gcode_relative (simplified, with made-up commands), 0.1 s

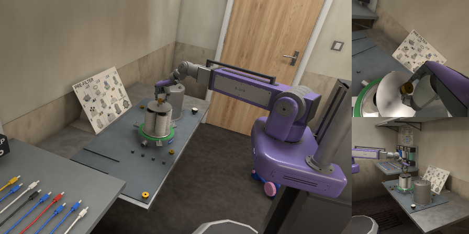R 613 -293 961, 0 0 -100, 99 -13 0, 12, tips 15 24 122, 15 69 123, 7 33 71, -8 28 65, -17 31 57. Base. Camera 341 907 1555, 12 -86 -49, -97 -22 14

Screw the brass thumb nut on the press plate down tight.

G91 G1 X0.0 Y0.0 Z0.0 A0.0 B0.0 C0.0 S22.4
M100 (middle) -1.0 2.0 5.0
M100 (ring) -1.1 2.0 4.1
M100 (little) 0.0 1.0 4.5
